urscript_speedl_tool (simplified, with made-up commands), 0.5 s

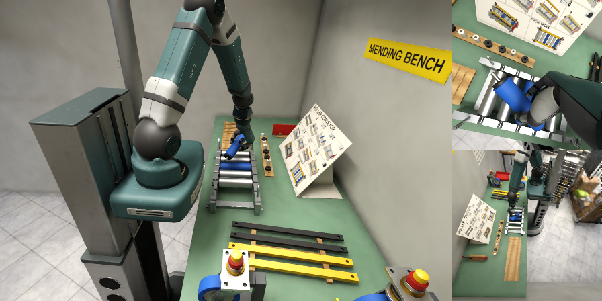R 60 504 878, -50 81 32, 76 58 -29, 20, tips 15 23 124, 15 71 125, 6 45 63. Base. Camera 654, 1 52 86, 100 -2 0

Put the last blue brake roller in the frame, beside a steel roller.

speedl(in_tool([-0.114, 0.045, -0.028, 0.01, 0.24, 0.66]), a=5)
rq_move(240)
set_thumb([0.000, 0.000, 0.000])
set_index([0.000, 0.000, 0.000])
set_middle([0.000, 0.000, 0.000])
set_base([0.000, 0.000, 0.000])
